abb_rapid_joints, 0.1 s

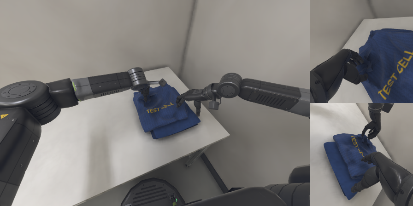R joints 97 77 -102 121 86 -45 0, 412 -260 920, 0 0 -100, 71 70 1, 96, tips 15 -10 124, 21 99 126, 4 104 125, -13 104 121, -28 102 103. L joints 91 9 -97 82 55 -65 68, 557 -70 909, 0 0 -100, -97 26 0, 40, tips 15 -19 125, 21 -74 125, 4 -74 125, -13 -75 121, -27 -76 109. Torso joints 276. Base. Head -12 45. Camera 98 -19 1365, 65 -14 -74, -21 -98 1
T_ROB_R: MoveAbsJ [97.3,77.1,-102.4,121.3,86.4,-45.1,-0.1], vmax, fine, tool0;
T_ROB_R: g_MoveTo 96.0;
T_ROB_R: Set_thumb [14.8,-9.9,123.6];
T_ROB_R: Set_index [20.9,98.9,126.3];
T_ROB_R: Set_middle [4.1,103.7,125.1];
T_ROB_R: Set_ring [-12.8,103.8,121.5];
T_ROB_R: Set_little [-27.8,102.5,103.3];
T_ROB_L: MoveAbsJ [91.5,9.1,-96.8,81.8,55.5,-65.2,67.9], vmax, fine, tool0;
T_ROB_L: g_MoveTo 39.7;
T_ROB_L: Set_thumb [15.2,-19.4,124.6];
T_ROB_L: Set_index [21.1,-73.9,125.3];
T_ROB_L: Set_middle [3.9,-74.2,125.0];
T_ROB_L: Set_ring [-12.6,-74.8,121.4];
T_ROB_L: Set_little [-27.4,-76.2,108.8];
Set_torso [276.4];
Set_base [0.0,0.0,0.0];
Set_head [-11.9,45.0];

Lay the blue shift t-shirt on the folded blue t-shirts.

T_ROB_R: MoveAbsJ [97.6,80.1,-102.0,123.6,81.1,-46.7,8.4], vmax, fine, tool0;
T_ROB_R: g_MoveTo 95.9;
T_ROB_R: Set_thumb [15.0,-9.5,123.6];
T_ROB_R: Set_index [21.1,103.1,124.8];
T_ROB_R: Set_middle [4.3,104.3,125.1];
T_ROB_R: Set_ring [-12.8,103.3,121.9];
T_ROB_R: Set_little [-27.7,102.5,103.4];
T_ROB_L: MoveAbsJ [91.1,7.5,-96.9,80.3,54.0,-66.9,71.4], vmax, fine, tool0;
T_ROB_L: g_MoveTo 39.8;
T_ROB_L: Set_thumb [15.4,-19.8,124.5];
T_ROB_L: Set_index [21.1,-74.0,125.3];
T_ROB_L: Set_middle [3.9,-74.3,125.0];
T_ROB_L: Set_ring [-12.6,-74.9,121.3];
T_ROB_L: Set_little [-27.3,-76.3,108.8];
Set_base [0.0,0.1,0.0];
